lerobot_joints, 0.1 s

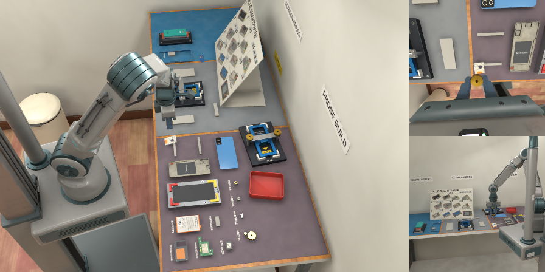R joints 27 32 61 131 -45 42 -102, 397 152 106, 1 0 -100, -18 -98 0, 27. Torso joints 561. Base. Camera 183 -794 1238, 22 58 -78, 94 -35 0
{"j1.pos": 26.7, "j2.pos": 31.9, "j3.pos": 61.2, "j4.pos": 130.7, "j5.pos": -45.2, "j6.pos": 41.7, "j7.pos": -102.4, "grip.pos": 24, "t1.pos": 560.9, "forward.pos": 0.0, "left.pos": 0.0, "turn_left.pos": 0.0}

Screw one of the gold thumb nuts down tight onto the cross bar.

{"j1.pos": 20.3, "j2.pos": 42.0, "j3.pos": 64.4, "j4.pos": 119.8, "j5.pos": -51.1, "j6.pos": 51.4, "j7.pos": -121.7, "grip.pos": 15, "t1.pos": 560.2, "forward.pos": 0.1, "left.pos": 0.0, "turn_left.pos": 0.0}
